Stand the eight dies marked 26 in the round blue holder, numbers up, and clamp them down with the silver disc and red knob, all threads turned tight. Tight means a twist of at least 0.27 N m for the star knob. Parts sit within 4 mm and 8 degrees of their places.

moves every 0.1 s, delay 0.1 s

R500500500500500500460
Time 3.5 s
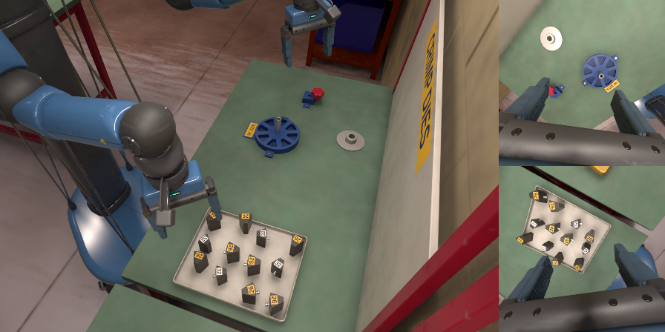C551 R471647332513599493405511470094e394605373 L534631441511599494405509469094e456600469

R500499503501504499460 L500499505501504499500
R501498507504510496460 L501498512502510497500
R501497512507516494460 L501497522504517495500
R501496517509523492473 L501497530506523493500
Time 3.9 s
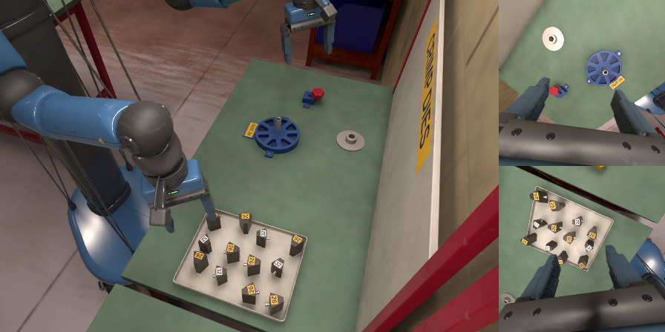C551 R471646335517598496403517484055e392605374 L534630446515599496402514483094e454601471

R502495520511527491500 L501497535507527492500
R502495521513528492500 L502496537509528491500
R503495520514528492500 L503496537510529491500
R503496520515528493500 L502497536511529492500
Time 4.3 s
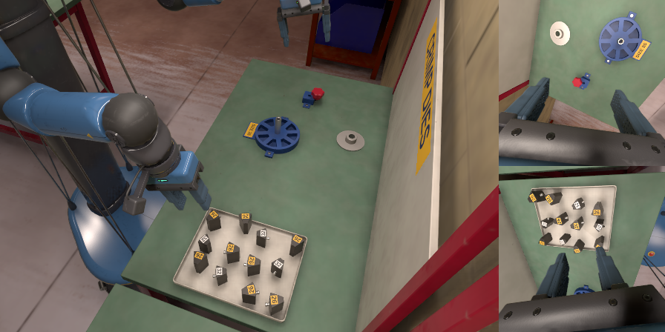C551 R472644344530595504408528529043e386607378 L535629462527596499407526527094e448604476

R503496521516527494500 L502497537512529493500
R503495521517527494500 L502497537513528493500
R503496521518526494500 L503497537514528493500
R503496520519526495500 L502497537515528493500
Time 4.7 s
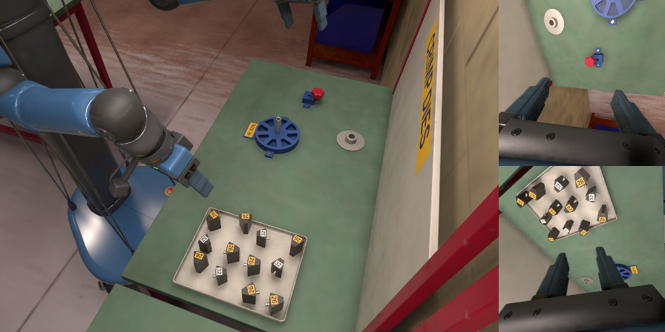C551 R474642353542590513431522569043e380608381 L536627478537593503431526568094e441606480

R502497519518524496500 L502497536515527494500
R502499517517521497500 L502498536516526494500
R503501514514516498500 L503499534515525494500
R503504510510511499500 L503500530514522495500
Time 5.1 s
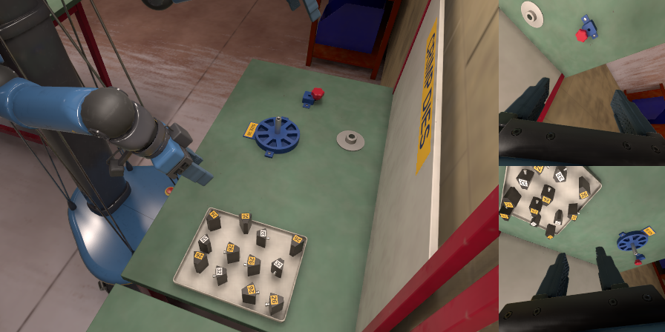C551 R475642361551583520457504590043e374609384 L537627494548588506466512593094e436607483

R502504506506506499500 L503501523512516497500
L502504516508510498500
L502504510505506499500
hold
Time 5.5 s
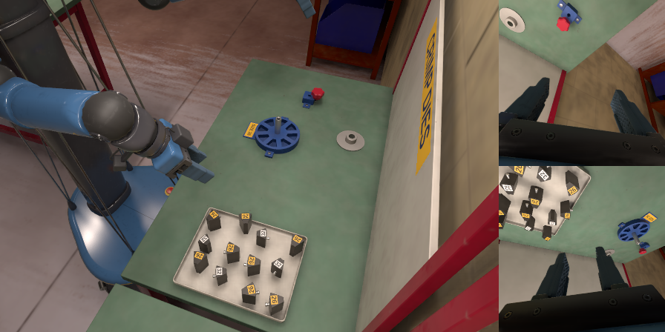C551 R475643362553582522462500593043e373609385 L538628501552585509483500599094e434608484

hold
hold
R500501500 L499502500
R500506500e500506500 L499506500e499507500
R500513500e500514500 L500512500e500514500
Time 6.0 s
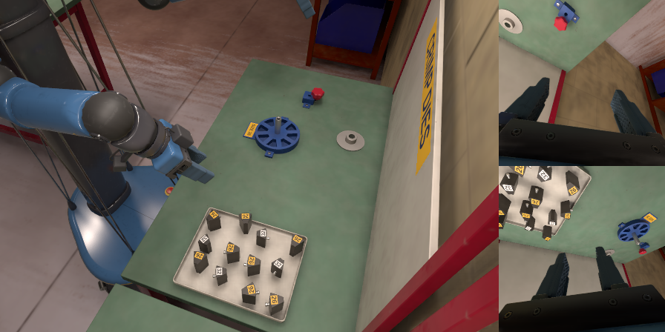C551 R475643362553582522462500593043e373610385 L538629501552585509484500599094e434609484

R500518500e500519500 L500518500e500519500
R500522500e500520500 L501523500e499520500
R500525500e499520500 L500525500e498521500
R500524500e499520500 L500523500e498520500
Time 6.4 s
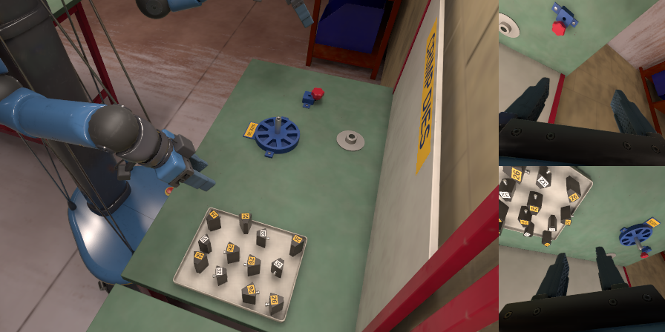C551 R475652362553582522462500593043e373618385 L538638501552585509484500599094e433617484

R500519500e500520500 L500519500e499520500
R500518500e500520500 L500518500e500520500
R500519500e500520500 L500519500e500520500
R500520500e500520500 L500520500e499520500
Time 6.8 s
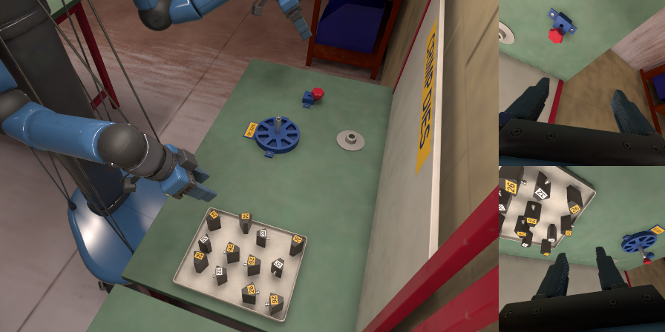C551 R475662362553582522462500593043e373627385 L538647501552585509484500599094e433626484

R500520500e500520500 L500520500e499520500
R500519500e500520500 L500518500e500520500
R500519500e500520500 L499519500e499520500
R500519500e500520500 L500519500e500520500
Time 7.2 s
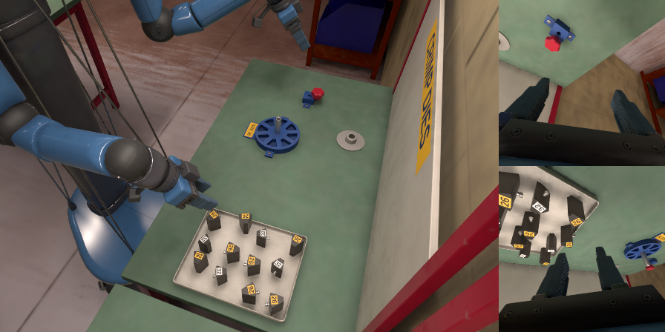C551 R475671362553582522462500593043e373636385 L538656501552585509484500599094e433635484

R500519500e500520500 L500520500e500520500
R500519500e500520500 L500519500e500520500
R500518500e500520500 L500518500e500520500
R499515500e500520500 L500515500e501520500
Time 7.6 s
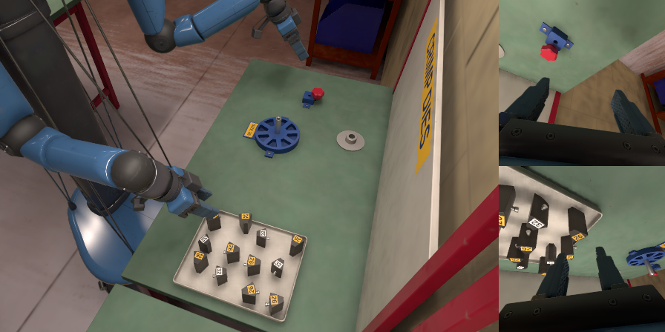C551 R475679362553582522462500593043e373645385 L538664501552585509484500599094e434644484

R499510500e500516500 L500510500e502516500
hold
hold
hold
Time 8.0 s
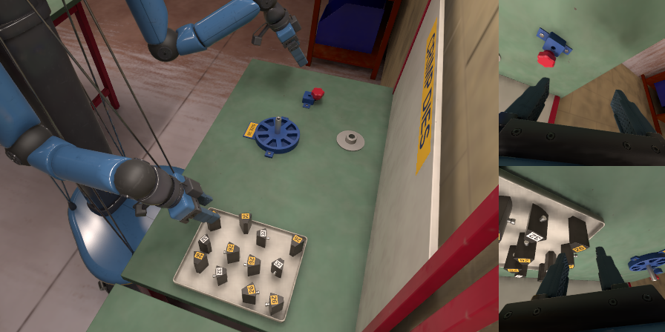C551 R475683362553582522462500593043e373649384 L538668501552585509484500599094e434648484

L499501500
hold
R501502500
R502506501500501500500
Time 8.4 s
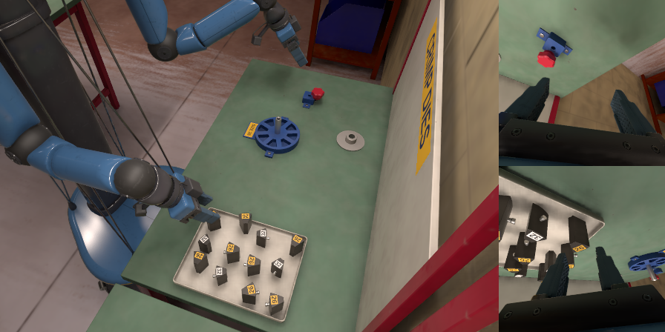C551 R475683362553582522462500593043e373649384 L538668501552585509484500599094e434648484

R503510502500502500500
R503514502500502500500
R504515502500502500500
R504512501
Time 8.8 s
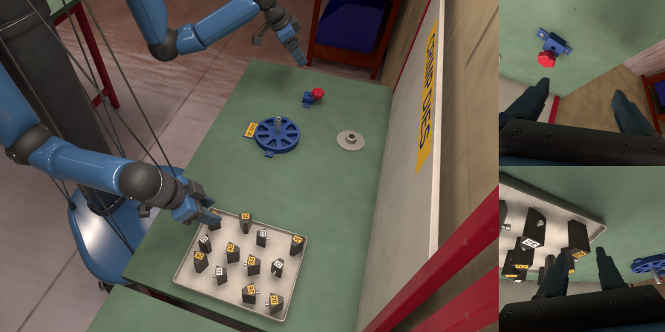C551 R477688363554582520465500593043e373649385 L538668501552585509484500599094e434648484

R503508500
R501504500
R500501500
R500500500500500500460
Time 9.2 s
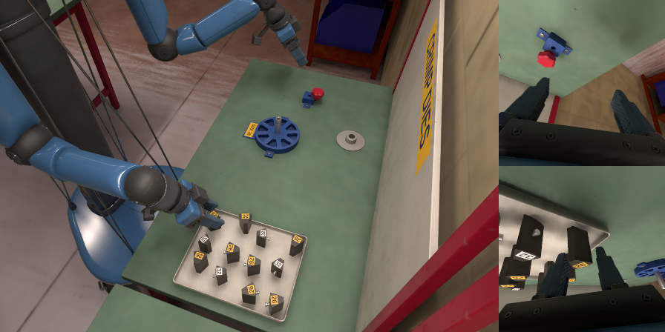C551 R478691363554582520465500594043e374649385 L538668501552585509484500599094e434648484

R500500500500500500460
R500500500500500500460
hold
R499500500500500500465
hold
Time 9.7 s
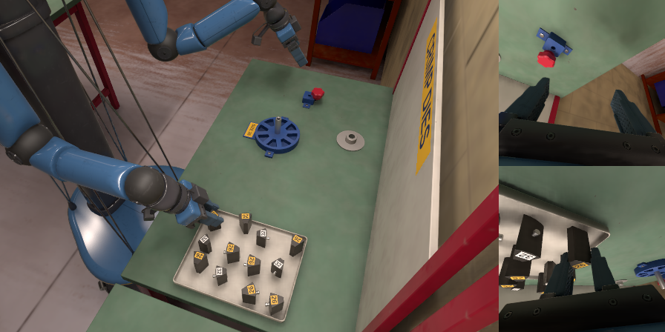C551 R478691363554582520465500594029e374649385 L538668501552585509484500599094e434648484

hold
R500493501
R501484501
R507476508500501500500
R513475520500502500500
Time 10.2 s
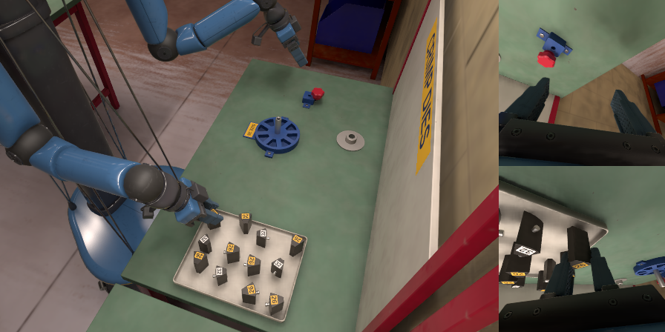C551 R478687364554582520466500594029e374649384 L538668501552585509484500599094e434648484

R520476532500503500500
R526479540500504500500
R529482544500505500500
R530484545500505500500
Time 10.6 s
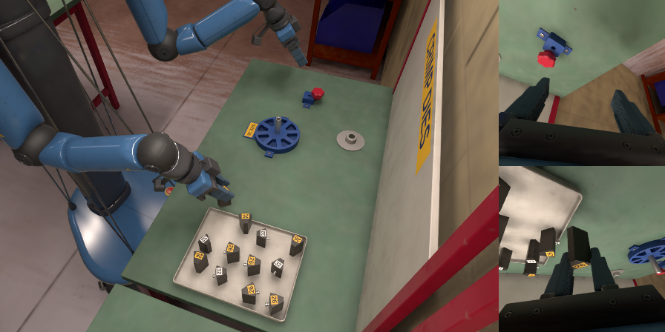C551 R488678379554583517471500596029e381648384 L538668501552585509483500599094e434648484

R530486545500504500500
R530487545500504499500
R530487546500504499500
R529487546500504500500
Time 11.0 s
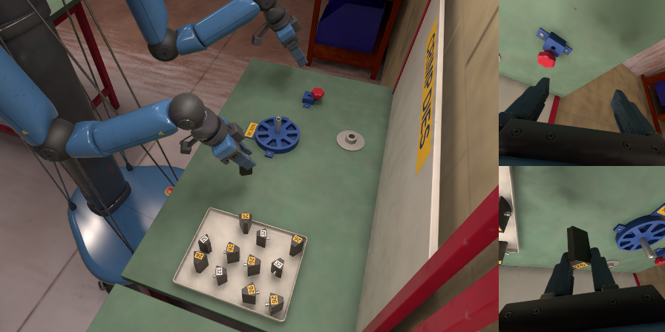C551 R501672399555582512478500597029e394646388 L538668501552585509483500599094e434648484

R529486545500504500500
R529486545501505500500
R530488546501505499500
R530491546500504499500
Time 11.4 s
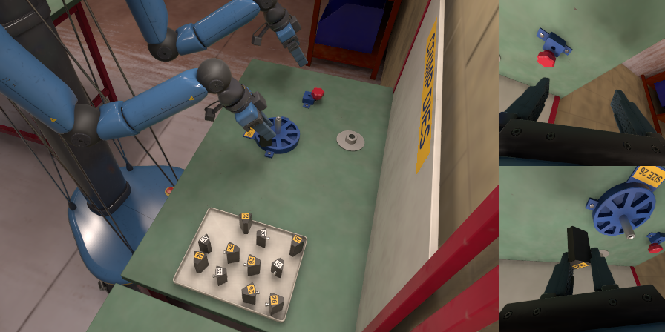C551 R514667419556583509485500599029e409640397 L538668501552585509483500599094e434648484

R528495544500504500500
R526501541500504500500
R523509536500504499500
R519517530500503499500
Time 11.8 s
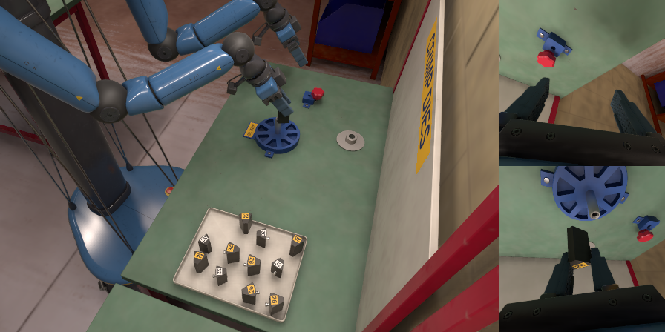C551 R527667438557582505491500600029e421630407 L538668501552585509483500599094e434648484

R514526521500502500500
R509532513500502500500
R505531507
R501525502
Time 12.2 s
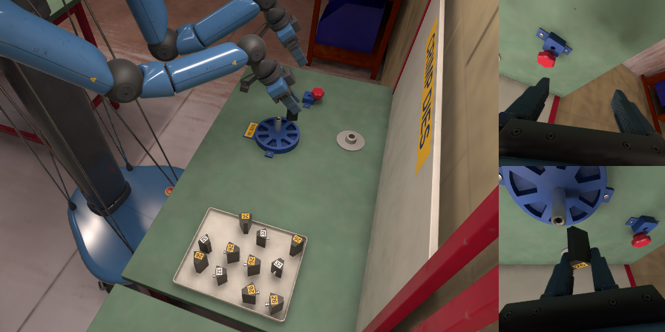C551 R532679447557582502495501600029e427624413 L538668501552585509484500599094e434648484

R500514499
R499505498
hold
R499499499
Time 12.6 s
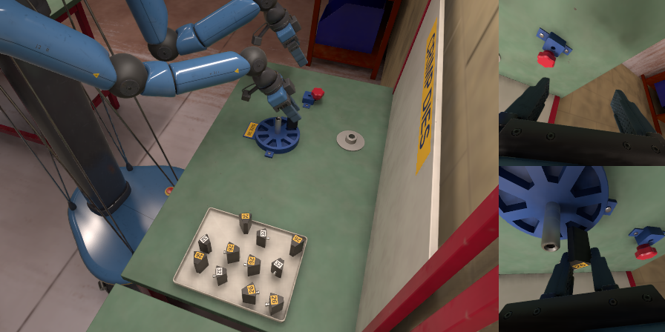C551 R533685447557582503495500600029e428623413 L538668501552585509484500599094e434648484

hold
R499500500
R499503500500500499500
R499504499
R499504499
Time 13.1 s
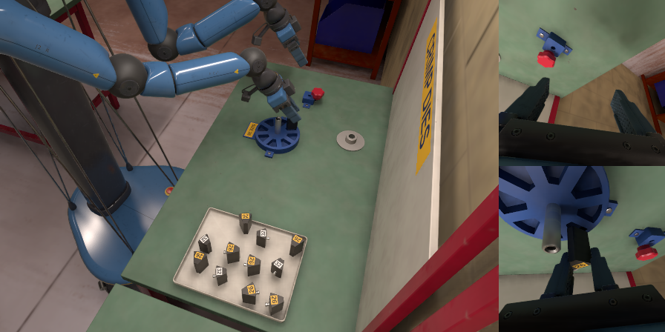C551 R533686447558582503495500600029e427623413 L538668501552585509484500599094e434648484

R499504500
R499505500
R499505500
R500504500
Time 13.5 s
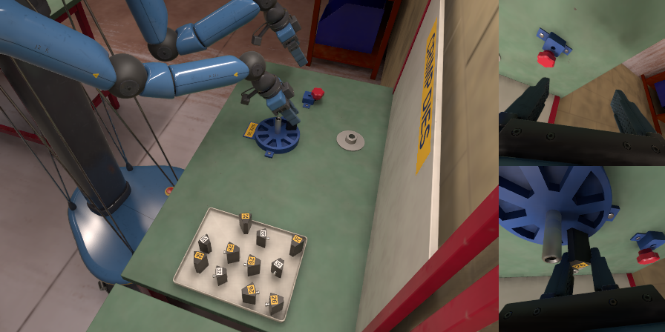C551 R532689447558582503495500600029e428623413 L538668501552585509484500599094e434648484

R500503500
R500502500500500500511
hold
hold
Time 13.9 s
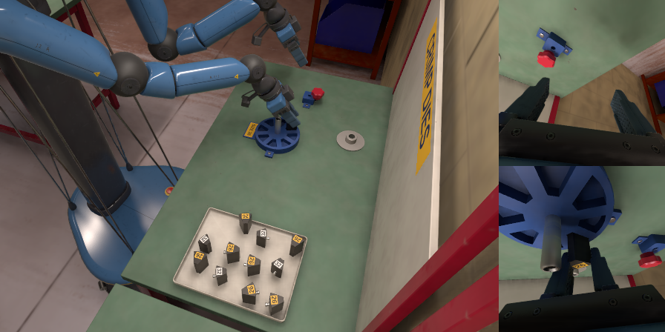C551 R533690447558582503495500600029e428622413 L538668501552585509484500599094e434648484

hold
hold
hold
hold
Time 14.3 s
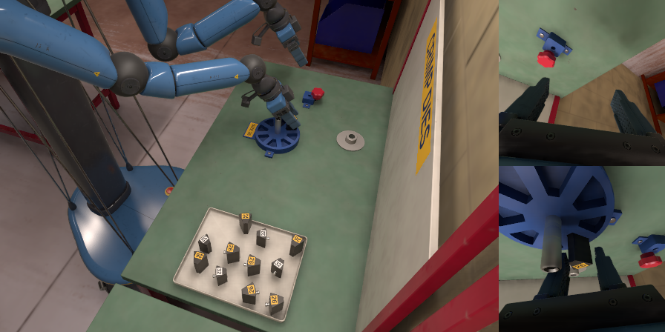C551 R533690447558582503495500600040e428622413 L538668501552585509484500599094e434648484

hold
R497490500
R493479498
R490473494500499500500
R489472487500497500503
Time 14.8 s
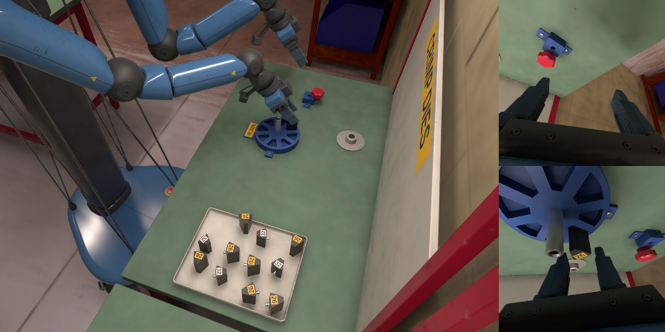C551 R530682446558582503494500600040e424627411 L538668501552585509484500599094e434648484

R491476476500496500500
R493482465500495500500
R495490456500493501500
R496495451500492501500
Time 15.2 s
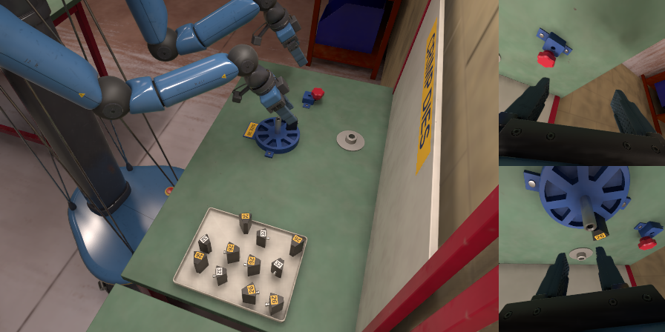C551 R526674429556582509484500599043e418634402 L538668501552585509484500599094e434648484

R496499449500493500500
R497502448500493500500
R498504448500492500500
R498504449500492499500
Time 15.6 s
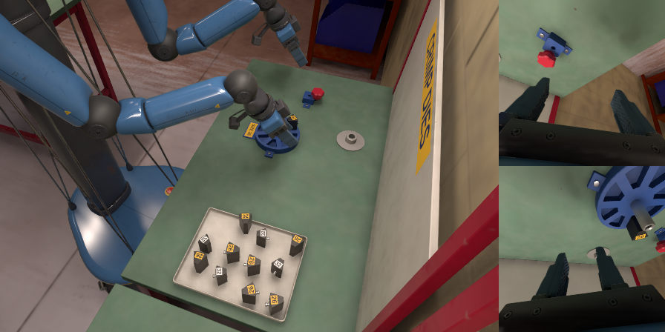C551 R525675409555582515474500597043e414637391 L538668501552585509484500599094e434648484

R498505449500493499500
R498505449501493500500
R499505449501492500500
R499504449500492499500
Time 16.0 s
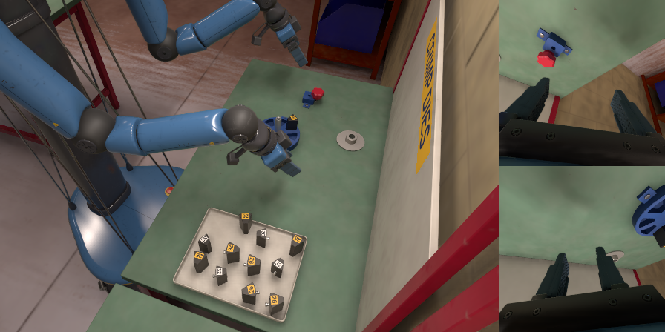C551 R525677384554581523462499592043e414637382 L538668501552585509484500599094e434648484

R498505449500493499500
R498505449500493499500
R499505449500493498500
R498506449500493498500
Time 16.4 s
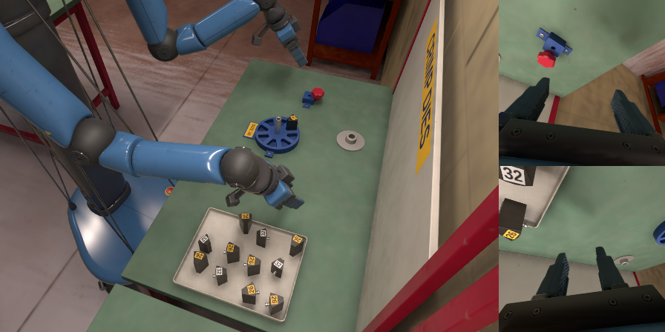C551 R524679364553580529453499588043e417634371 L538668501552585509484500599094e434648484

R499507455500493499500
R500507462500494499500
R500507473500496499500
R500507483
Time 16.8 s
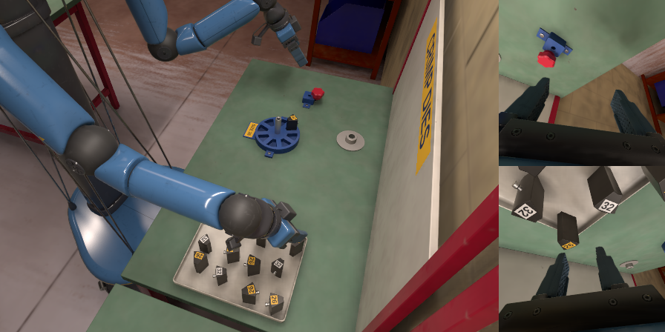C551 R524682347551579534445499584043e422628361 L538668501552585509484500599094e434648484

R501504492
hold
hold
R499500500
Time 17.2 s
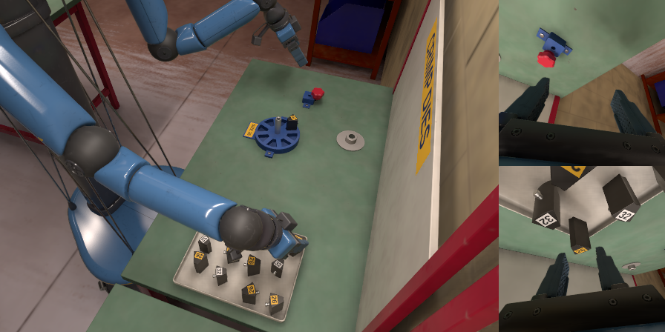C551 R524684345551579534445500584043e423627360 L538668501552585509484500599094e434648484

hold
hold
R501504502
R502509503500499500500
R504512503
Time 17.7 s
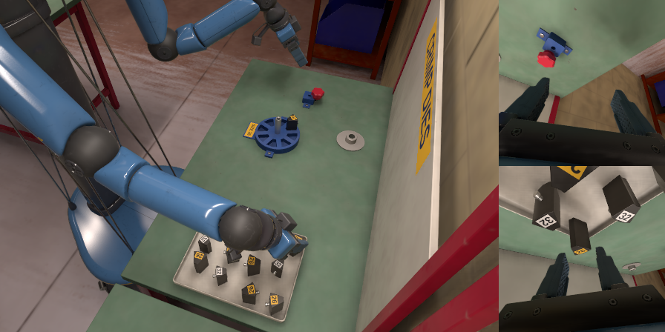C551 R525686346551579534445500583043e424627360 L538668501552585509484500599094e434648484

R504512503
R503510502
R502508501
hold
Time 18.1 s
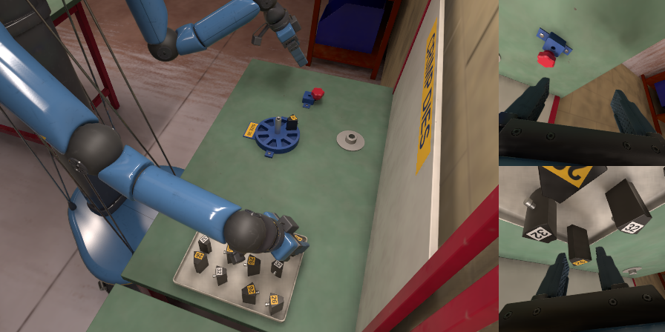C551 R526690347551579534444500583043e426624360 L538668501552585509484500599094e434648484

hold
hold
R500500500500500500460
R500500500500500500460
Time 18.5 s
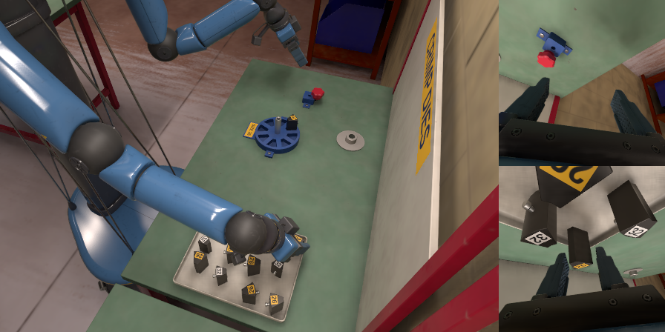C551 R526691347551579534444500583043e426624360 L538668501552585509484500599094e434648484

R500499500500500500460
R500499500500500500467
hold
hold
R499498500
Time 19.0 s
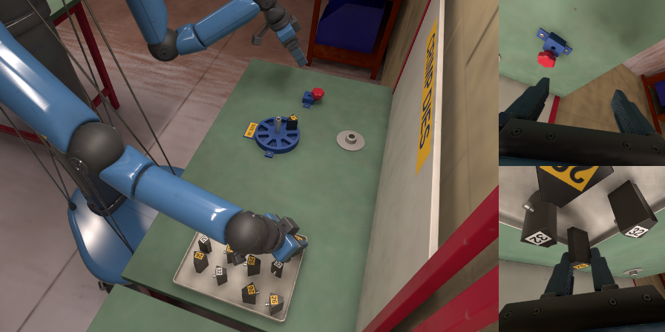C551 R526691347551579534444500583029e426624360 L538668501552585509484500599094e434648484

R499490501
R500481503
R500476514
R499476527500498500500
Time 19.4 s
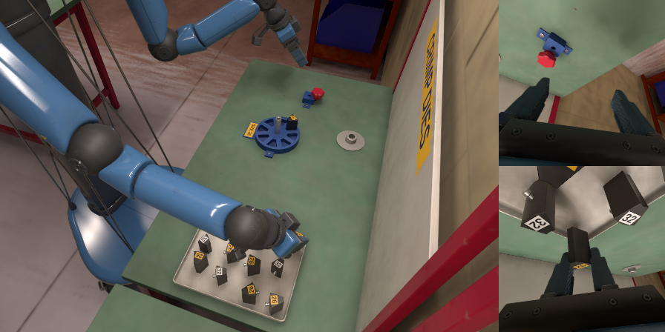C551 R526683351551579534444500583029e424627362 L538668501552585509484500599094e434648484

R499478540500497500500
R499481548500496500500
R498485553500496499500
R499486553500497499500
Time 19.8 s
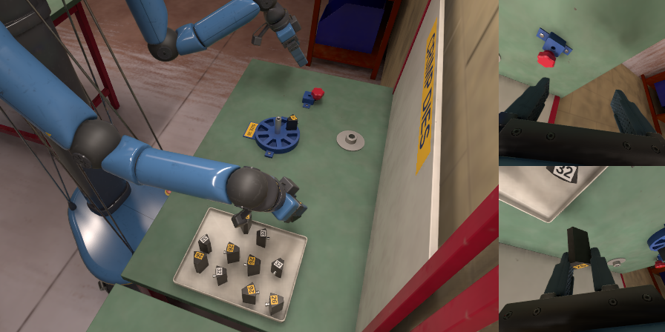C551 R526677369549579536440500580029e420632371 L538668501552585509483500599094e434648484

R498487553501497500500
R498487553501496500500
R499488553500496500500
R499489553500496500500
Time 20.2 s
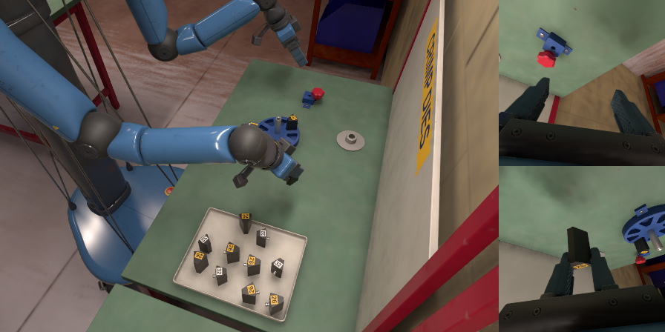C551 R525671393547579539436500577029e419635380 L538668501552585509484500599094e434648484

R498488553500496500500
R498488553500497500500
R499488553500497499500
R499488553501496499500
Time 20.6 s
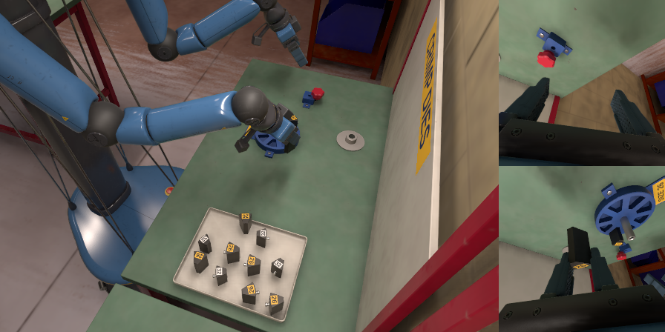C551 R524667416545579541432500574029e419634388 L538668501552585509484500599094e434648484

R498491553501496500500
R498495553500497500500
R498500550500497499500
R498506545501497500500
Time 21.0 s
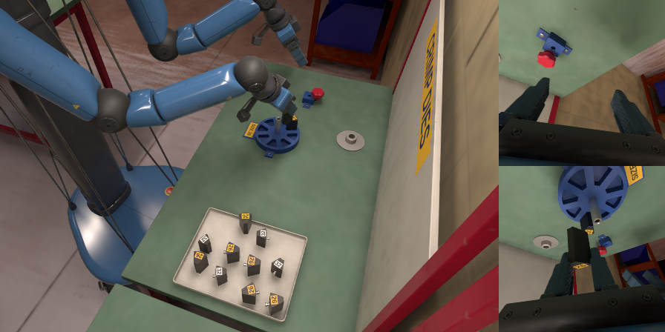C551 R524665439543579544429500570029e421632397 L538668501552585509483500599094e434648484

R499515537501497500500
R499521530500497499500
R498529520
R499531512500499500500
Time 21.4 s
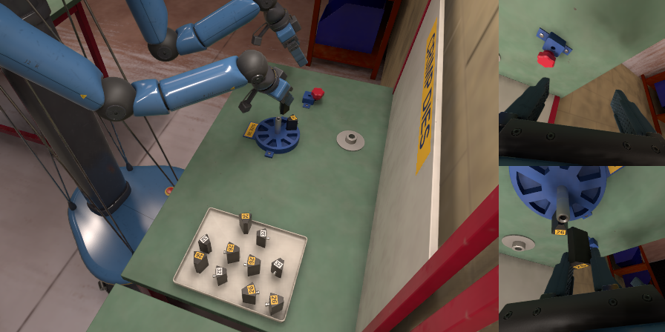C551 R523677454542579545426500567029e422630403 L538668501552585509484500599094e434648484

R499527505
R500518501
R500509499
hold
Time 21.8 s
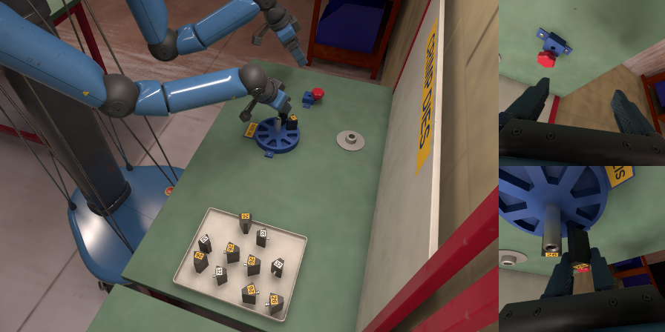C551 R523684455541579546426500567029e423629403 L538668501552585509484500599094e434648484

hold
R499499499
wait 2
R500500499
R500502499
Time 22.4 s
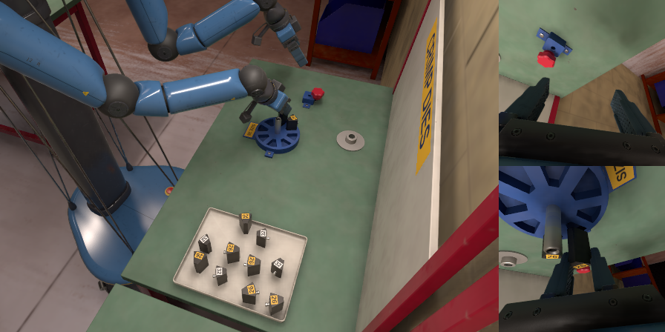C551 R523684455541579546426500567029e423630403 L538668501552585509484500599094e434648484

R500504500
R500504500
R500504500
R499504500
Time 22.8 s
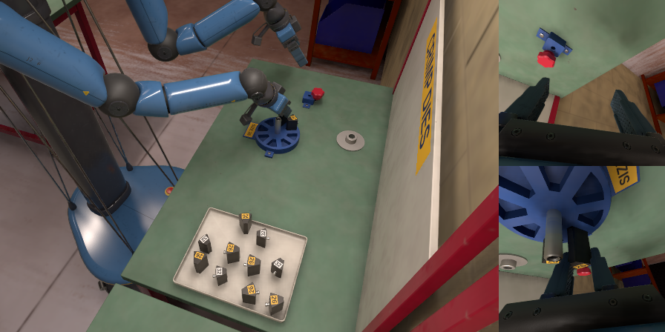C551 R524687455541579546426500567029e424629403 L538668501552585509484500599094e434648484

R499504500
R499504500
R500503500
R500503500500500500510
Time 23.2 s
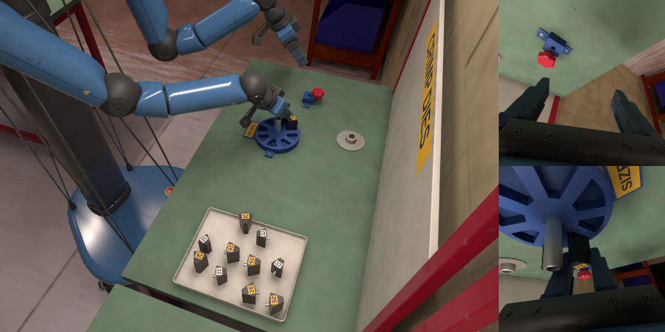C551 R523689455541579546426500567029e424629404 L538668501552585509484500599094e434648484

R500502500500500500505
hold
hold
hold
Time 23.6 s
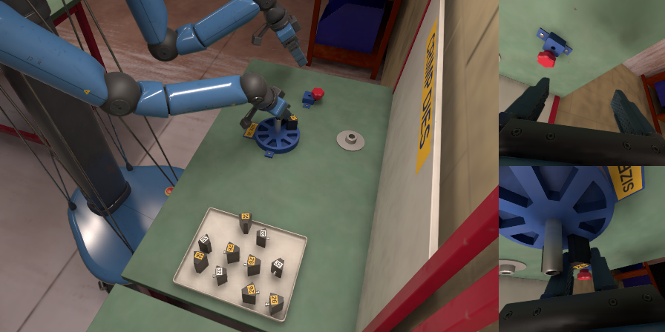C551 R524690455541579546426500567034e425629404 L538668501552585509484500599094e434648484

hold
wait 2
R497489497
R494477493
R491466487
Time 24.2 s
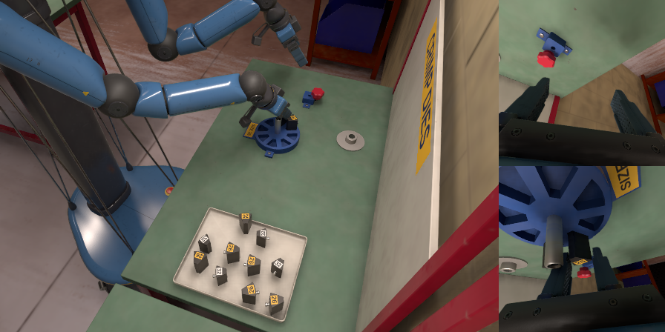C551 R522683453541579546426500567034e422631402 L538668501552585509484500599094e434648484

R489460481500501500509
R488467472
R489478463500502500500
R490488455
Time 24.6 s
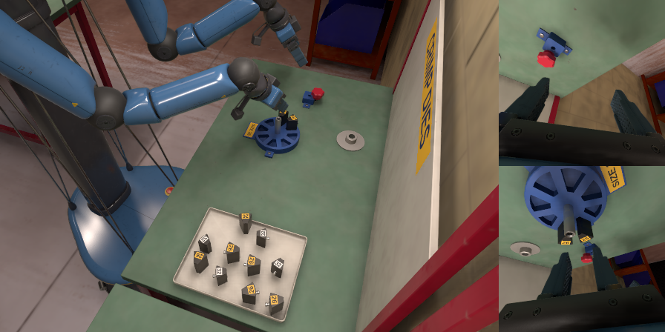C551 R517671441542579545427500569043e416636397 L538668501552585509484500599094e434648484

R490494449500502501500
R489497447500502501500
R489497447500502500500
R490497447500502500500
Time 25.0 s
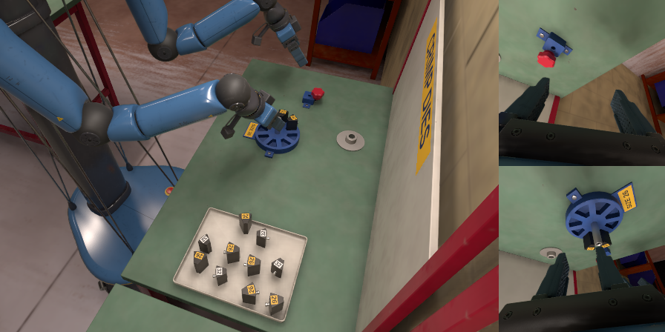C551 R513669418543579544429500571043e410640388 L538668501552585509484500599094e434648484

R490497447500503500500
R490497447
R490497447500502500500
R489497447500502500500
